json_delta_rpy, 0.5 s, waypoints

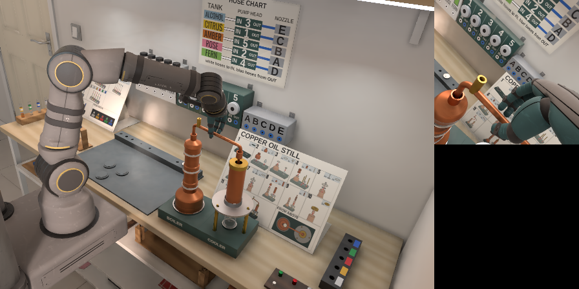R 450 -180 1127, 2 12 -99, 99 11 3, 20, tips 12 23 105, 20 56 105, 5 55 105. Base. Camera -289 -685 1590, 73 48 -49, 59 -80 9

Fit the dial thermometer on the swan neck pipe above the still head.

{"arm": {"position": {"x": 6.0, "y": 1.8, "z": 26.9}, "rotation": {"roll": 0.0, "pitch": 0.0, "yaw": 0.5}, "grip": 0.49, "thumb": {"thumb_x": 1.0, "thumb_y": -12.0, "thumb_z": -0.1}, "index": {"index_x": 0.0, "index_y": 11.8, "index_z": 0.0}, "middle": {"middle_x": 0.0, "middle_y": 12.2, "middle_z": 0.1}}, "base": {"forward": 0.0, "left": -0.3, "turn_left": 0.0}}
